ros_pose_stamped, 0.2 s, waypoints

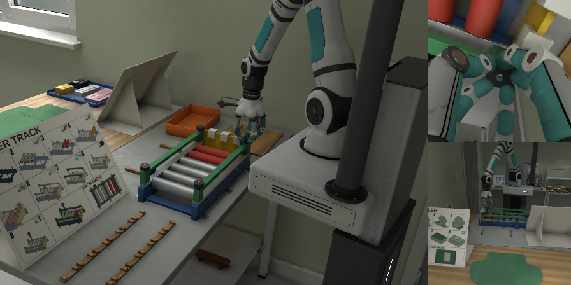R 417 -206 117, -1 1 -100, -38 -93 0, 21, tips 0 -18 145, 13 -13 145, 16 10 145, -3 19 144, -18 1 145. Base. Camera -289 1046 756, 51 -75 -42, -81 -58 7
pose: {position: {x: 0.4168, y: -0.2061, z: 0.1170}, orientation: {x: -0.981, y: 0.193, z: 0.005, w: 0.003}}
gripper: {position: 0.0215}
thumb: {thumb_x: 0.0000, thumb_y: -0.0181, thumb_z: 0.1454}
index: {index_x: 0.0134, index_y: -0.0126, index_z: 0.1447}
middle: {middle_x: 0.0159, middle_y: 0.0101, middle_z: 0.1448}
ring: {ring_x: -0.0028, ring_y: 0.0190, ring_z: 0.1441}
little: {little_x: -0.0184, little_y: 0.0006, little_z: 0.1445}
base: {forward: 0.0000, left: 0.0000, turn_left: 0.000}

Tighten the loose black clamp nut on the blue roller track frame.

pose: {position: {x: 0.4167, y: -0.2070, z: 0.1207}, orientation: {x: -0.981, y: 0.195, z: 0.004, w: 0.002}}
gripper: {position: 0.0197}
thumb: {thumb_x: 0.0010, thumb_y: 0.0109, thumb_z: 0.1244}
index: {index_x: -0.0165, index_y: 0.0156, index_z: 0.1138}
middle: {middle_x: -0.0166, middle_y: -0.0129, middle_z: 0.1138}
ring: {ring_x: 0.0035, ring_y: -0.0212, ring_z: 0.1141}
little: {little_x: 0.0222, little_y: -0.0078, little_z: 0.1135}
base: {forward: -0.0002, left: 0.0002, turn_left: 0.000}
